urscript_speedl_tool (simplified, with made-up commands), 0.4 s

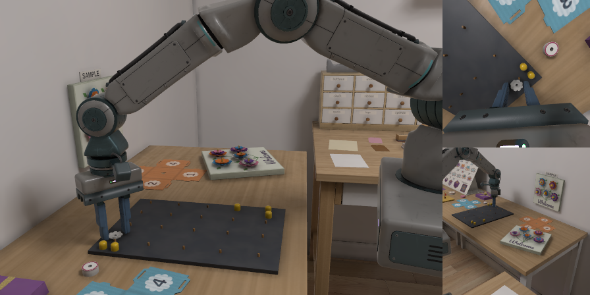R -213 349 644, -1 100 0, -80 0 -60, 31. Base. Camera 1175, -1 28 96, 100 2 0

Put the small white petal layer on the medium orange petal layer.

speedl(in_tool([0.000, 0.000, 0.006, 0.00, 0.00, 0.00]), a=5)
rq_move(190)
set_base([0.000, 0.000, 0.000])
